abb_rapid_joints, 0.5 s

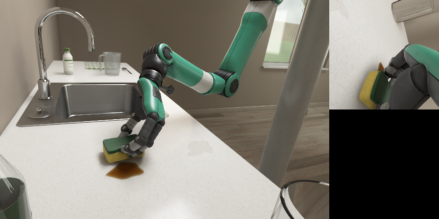R joints -62 20 93 31 -72 -90, 313 650 945, 39 47 -79, -77 64 0, 49, tips 21 21 154, 30 90 155, 6 89 154. Camera 62 1044 1216, 35 -87 -35, -91 -40 9
MoveAbsJ [-62.3,20.2,92.6,30.8,-72.1,-90.0], vmax, fine, tool0;
g_MoveTo 48.6;
Set_thumb [20.8,20.6,153.5];
Set_index [29.5,89.9,155.0];
Set_middle [5.7,89.3,154.4];

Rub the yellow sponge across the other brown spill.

MoveAbsJ [-69.0,22.8,86.5,26.7,-65.4,-85.6], vmax, fine, tool0;
g_MoveTo 33.6;
Set_thumb [21.3,25.4,153.0];
Set_index [29.5,87.2,154.4];
Set_middle [5.8,87.9,153.9];
